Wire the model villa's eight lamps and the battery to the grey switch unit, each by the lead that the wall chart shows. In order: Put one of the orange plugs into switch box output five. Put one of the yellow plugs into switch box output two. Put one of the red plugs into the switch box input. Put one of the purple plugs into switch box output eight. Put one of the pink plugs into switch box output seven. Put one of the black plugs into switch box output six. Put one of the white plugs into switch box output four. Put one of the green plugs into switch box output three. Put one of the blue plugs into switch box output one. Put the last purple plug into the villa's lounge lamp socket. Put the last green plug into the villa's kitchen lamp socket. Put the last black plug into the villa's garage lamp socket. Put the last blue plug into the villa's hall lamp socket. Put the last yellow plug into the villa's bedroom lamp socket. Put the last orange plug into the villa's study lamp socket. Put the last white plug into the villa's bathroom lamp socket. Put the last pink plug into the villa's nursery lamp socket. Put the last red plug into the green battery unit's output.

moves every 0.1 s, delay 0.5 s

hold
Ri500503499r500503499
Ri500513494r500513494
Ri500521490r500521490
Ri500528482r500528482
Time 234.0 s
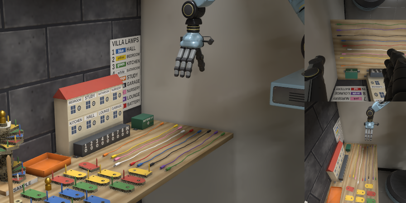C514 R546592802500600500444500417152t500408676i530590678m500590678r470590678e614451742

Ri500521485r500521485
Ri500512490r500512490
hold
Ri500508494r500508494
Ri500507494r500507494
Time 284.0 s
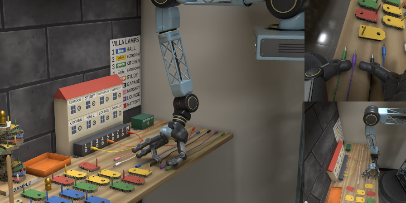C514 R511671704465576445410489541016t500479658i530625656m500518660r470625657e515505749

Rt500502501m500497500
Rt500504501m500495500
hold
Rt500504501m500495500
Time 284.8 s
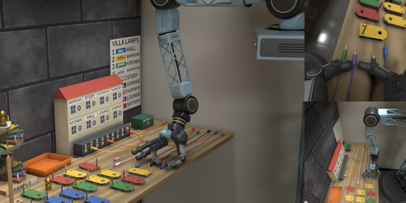C514 R511672704466576445409489541008t500484657i530625656m500515660r470625657e515505749

Rt500514492i500493506m500478485r500493506
Rt500517490i500493506m500473481r500493506
Rt500517489i500492506r500492506
Rt500517489i500492506m500472481r500492506
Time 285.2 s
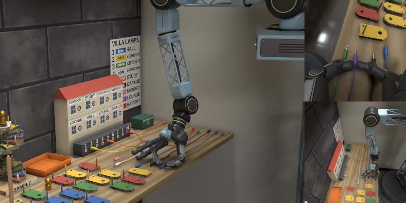C514 R511672704466576445409489541004t500485658i530625656m500512661r470625657e515506749

Rt500518488i500492506r500492506
Ri500492505m500472480r500492506
Ri500492505
Ri500504498r500502498
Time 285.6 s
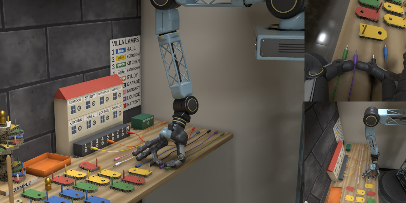C514 R511672704465576445410488541003t500485658i530618663m500512661r470621660e515506749

Ri500515489r500511490
Rr500513488
Ri500508494
Ri500506495r500503498
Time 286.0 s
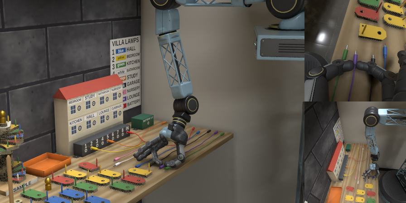C514 R511672704465576446410487541003t500485658i530608669m500512661r470619662e515505749

Rr500497503
Ri500506495r500495505
Rr500497503
hold
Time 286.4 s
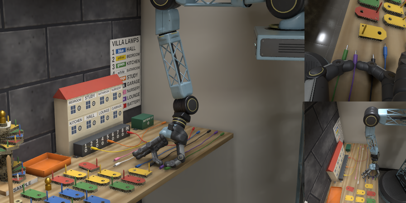C514 R511672704465576445410488541003t500486658i530618663m500512661r470630652e515505749

hold
R501494503500501500500
R501486508500502500500
R498477522500509500500
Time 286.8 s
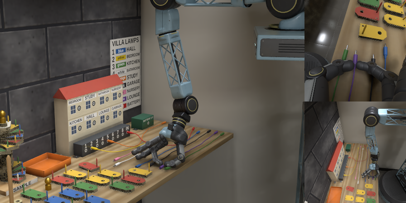C514 R511672704465576445410488541003t500486658i530624657m500512661r470624657e515505749

R494473535500517500500
R488474546500525501500e519474523
R483479550500530501500e520480523
R481486551501532501500
R480490552501532501500
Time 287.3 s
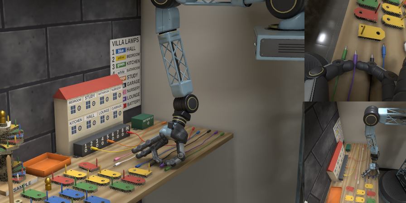C514 R511669706464576446410488543003t500486658i530624657m500512661r470625657e517501751

R481494552501532501500
R479496552502533501500
R479499551502534501500e501498501
R479501551502533501500
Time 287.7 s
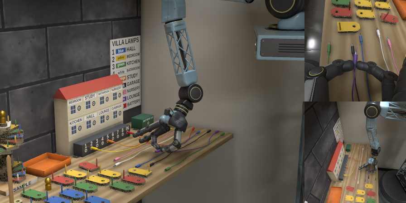C514 R505659724447576462431488572003t500486658i530624657m500512661r470625657e525492761

R478504551502533500500
R478507552502533500500
R477511550502533500500
R477513549502532500500
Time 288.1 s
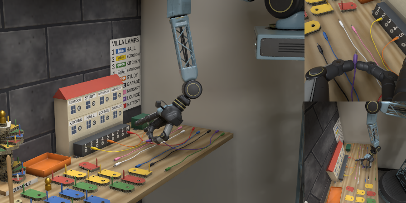C514 R497657746436576490469487594003t500486658i530624657m500512661r470625657e529489765

R476516547502530499500
R476517542502525499500e479517477
R478515529502516499500e482517480
R483511517502508499500
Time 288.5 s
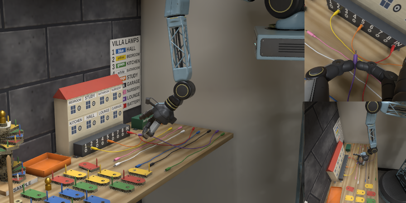C514 R488659767438576520513486598003t500486658i530624657m500512661r470625657e528491764

R491506507
hold
hold
hold
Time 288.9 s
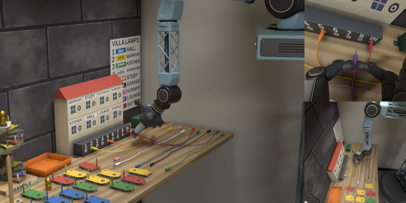C514 R479665786450576542548484586003t500486658i530624657m500512661r470625657e522498758

hold
R495501500
R490501501
R490500502
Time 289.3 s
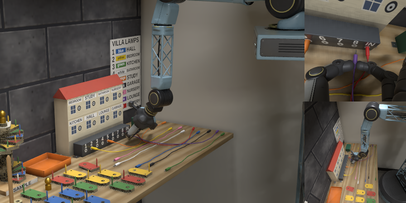C514 R476667789452576545552483584003t500486658i530624657m500512661r470625657e521499756

R493500504
R496499504
R496499504
hold
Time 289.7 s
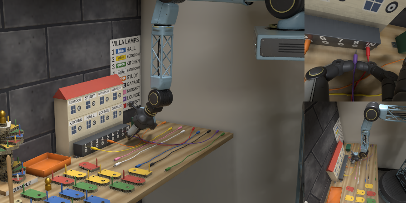C514 R475667789452576545551483584003t500486658i530624657m500512661r470625657e520500756

hold
hold
R497500504
R495500505
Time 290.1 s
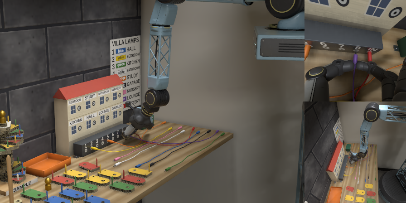C514 R472667790452576545551482584003t500486658i530624657m500512661r470625657e520500755

R493499507
R493499506
R492499506
R491499506
R491499506
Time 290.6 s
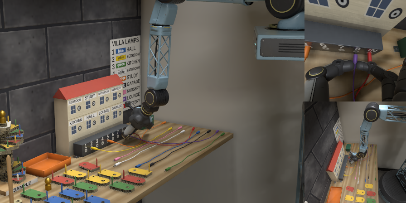C514 R471667791452576545551482584003t500486658i530624657m500512661r470625657e520500755

hold
hold
R498499502t500514491m500478486
R501499500t500505497i500501499m500492496r500501499
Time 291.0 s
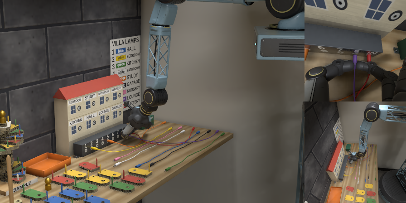C514 R470667792453576545551482584003t500486658i530624657m500512661r470625657e520500755

R501499499t500499500i500501500m500500501r500501500
R502498499m500501500
R505494497t500499500
R509488493500499500500t500498500m500502500
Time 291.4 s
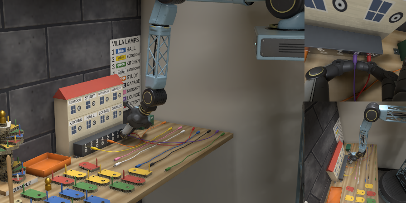C514 R470667792453576545551482584003t500486658i530624657m500512661r470625657e520500755

R513479483500493500500t500497500m500504500
R514473474499486501500t500494499m500507499r500500501
R510476466499477501500
R502484462498471501500m500504499
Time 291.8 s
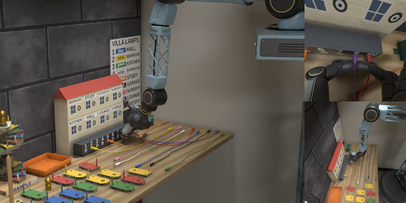C514 R470667792452576545551482584004t500485658i530624657m500512661r470625657e520499756

R496491460498467500500t500499500m500501500e518491519
R494495460498465500500e518495519
R494496461498465500500e519498520
R495498463498466500500e521501522
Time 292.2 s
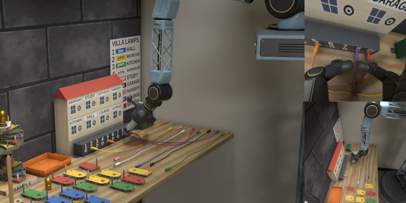C514 R475658784447575538541483590012t500481658i530625657m500516660r470626656e524489759

R494500466497469500500e524504525
R495503468497471500500e525509526
R495504470498473500500e522512523
R495505471498474500500e508513510
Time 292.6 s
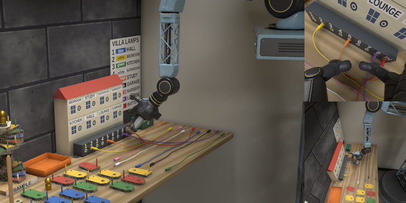C514 R474654767436576511498484599016t500479658i530625657m500519660r470624658e530487765

R494507471498475500500e488510491
R494509470499474499500e471507473
R494510467499473499500e464508464
R495510471499476499500e470511469
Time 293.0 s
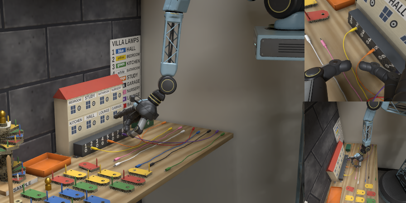C514 R471655753438576483458486590016t500479658i530625657m500518660r470624658e537489773

R497508480499482499500e480511479
R498505489499490499500
hold
R500500498500499500500
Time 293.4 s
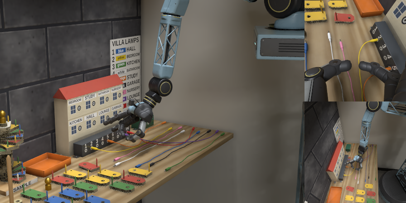C514 R470658741448576461429487570016t500479658i530625657m500518660r470624658e529492765

hold
hold
R498503498
R496507494
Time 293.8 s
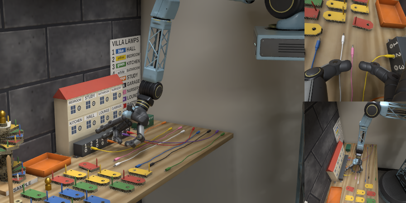C514 R469660733459576450416489553016t500479658i530625657m500518660r470624658e523495759

R493512489
R491517486500501500500
R491520486
R492520487
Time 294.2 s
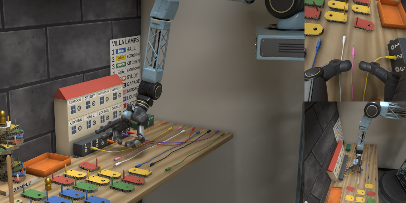C514 R469660733459576450416489553016t500479658i530625657m500518660r470624658e523495759

R494517491
R497513495
hold
R500502500
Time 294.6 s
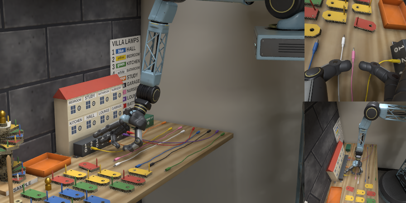C514 R466666729459576450416489553016t500479658i530625657m500518660r470624658e521502757

R500501500r500498501
hold
Rr500501499
Rr500497502
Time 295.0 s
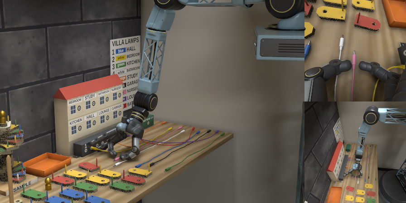C514 R464672725458576450416489553015t500480657i530625657m500518660r470624658e519507755

hold
Rt500499501r500498501
Rr500501498
Rr500505495
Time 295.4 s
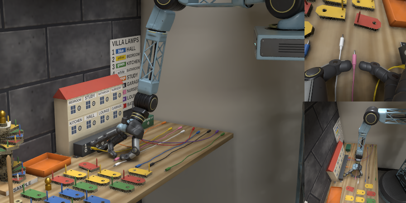C514 R464672726458576450416488553016t500479657i530625657m500518660r470621660e520507755

Rr500506494
Rt500502500m500498500
Rt500505500m500495500r500505496
hold
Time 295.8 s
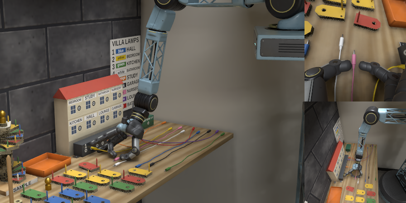C514 R464672726458576451416488553016t500479658i530625657m500518660r470619662e520507756

Rt500504500m500495500
Rt500504500m500495500
Rm500495500
Rt500503500m500495500r500501499
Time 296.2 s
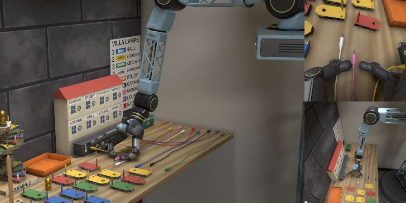C514 R464672726458576451416488553014t500480658i530625657m500518660r470621660e520507756

Rt500499500m500498499
Rt500507496i500496504m500487493r500498501
Rt500513492i500493506m500478485r500495504
Rt500518489i500493506m500473480r500492507
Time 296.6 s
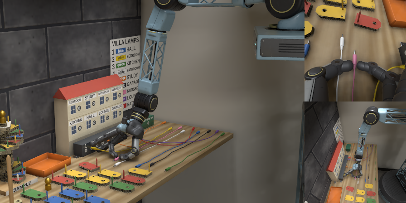C514 R464672725458576450416489553004t500484658i530625657m500512660r470624658e519507755

Ri500492506m500473480r500491507
Ri500492506m500472480r500490507
Rt500519488i500492506r500490507
Ri500492505r500492506
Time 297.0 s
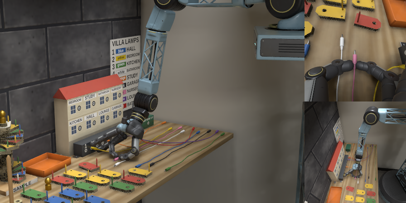C514 R464672726458576450416489553003t500484658i530623658m500511661r470622659e520507755

Rt500519487i500497502r500499501
Ri500513490r500511490
Rr500514487
Ri500513489r500514487
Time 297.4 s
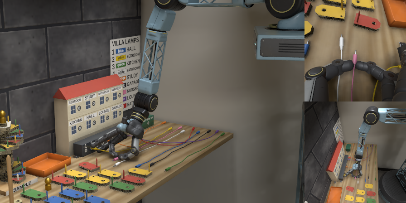C514 R464672726457576451416487553003t500484659i530614666m500510661r470618663e520507756

Ri500507493r500505495
Ri500504496r500498502
Ri500506495r500493507
hold
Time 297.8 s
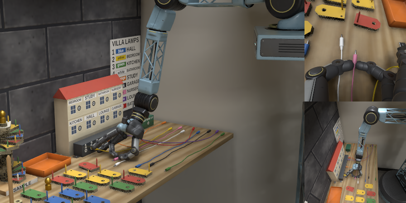C514 R464672726458576451416488553003t500485659i530616665m500511661r470622659e520507756

hold
hold
R502495502
R504487506500502500500
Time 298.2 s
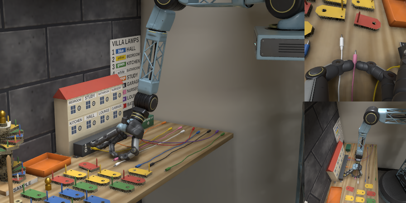C514 R464672726458576450416489553003t500485659i530622660m500511661r470629653e519507755

R506476516500509500500e516475519
R509471525500517501500e526472530
R509474529501522501500e531476534
R508482526501523501500e528482528
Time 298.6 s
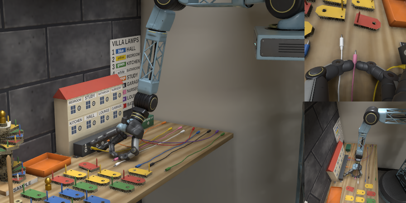C514 R464672726458576450416489553003t500485659i530627655m500511661r470623658e519506755

R506488523500522500500e516488515
R506491524500523500500e496485493
R506492526501524501500e479485475
R507497526501526500500e468489461
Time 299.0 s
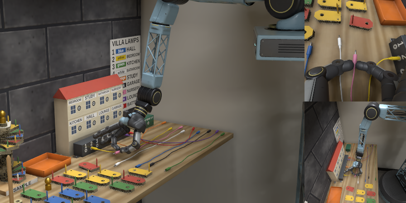C514 R466663733450576458426488566002t500485659i530627655m500511661r470623659e528496765

R506497531502529501500e472494465
R506499534502532501500e480498474
R508503536503534500500
R508507535502535499500
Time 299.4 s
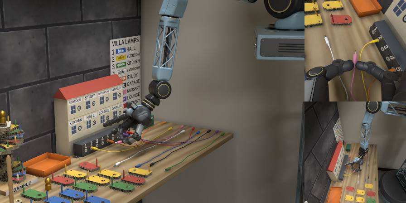C514 R469658744440576476450488586002t500485659i530627655m500511661r470623659e529490765

R506511535502535499500
R505515535503534500500
R501518535503531500500
R497519530502526499500e483521477
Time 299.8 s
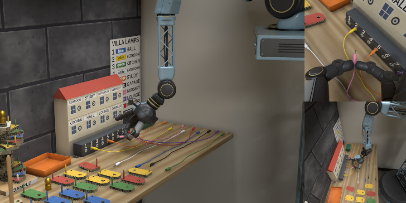C514 R471657757435576503488487598002t500485659i530627655m500510661r470623659e521489755

R491516522501517499500
R489511512
R493505505
R497502502
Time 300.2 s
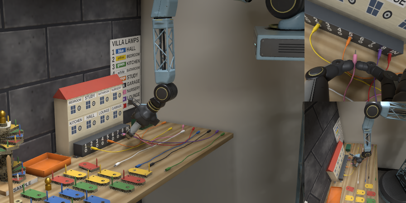C514 R474661772444576533534485593002t500485659i530627655m500510661r470623659e516494749

R499500500501500500500
hold
hold
hold
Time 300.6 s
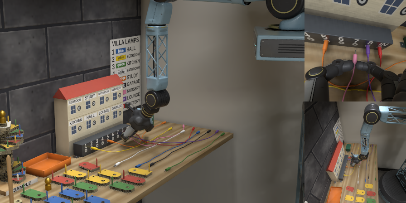C514 R471667780452576544551484584002t500485659i530627655m500510661r470623659e513499745

hold
hold
R496500501
R492499503
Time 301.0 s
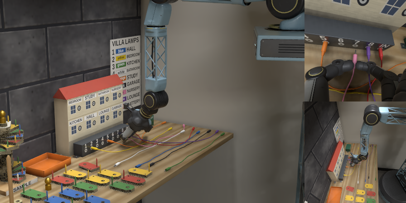C514 R471667780452576545551483584002t500485659i530627655m500510661r470623659e513499744

R491499503
R493499504
R496500503
R497499504
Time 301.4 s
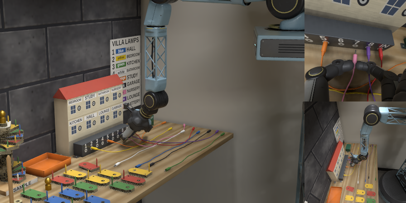C514 R471667780452576545551483584002t500485659i530627655m500510661r470623659e513500744

hold
R498499502
hold
hold
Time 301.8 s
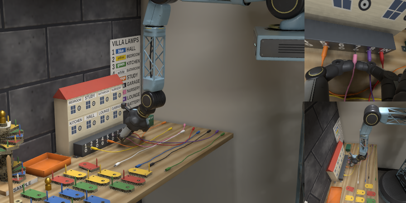C514 R467667782452576545551483584002t500485659i530627655m500510661r470623659e512500744

R497500503
R495499505
R493499507
R492499507
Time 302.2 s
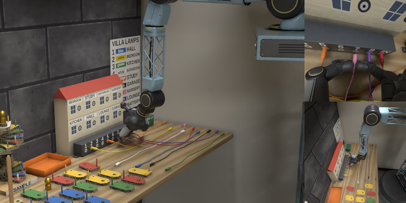C514 R467667782452576545551483584002t500485659i530627655m500511661r470623659e513500744

R492499506
R491499506
R492500505
hold
hold
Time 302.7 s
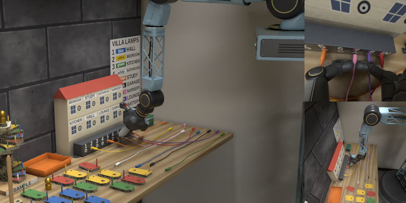C514 R466667783452576544551483584002t500485659i530627655m500511661r470623659e513500744

hold
hold
hold
R500500501t500514491i500499501m500478486r500502498
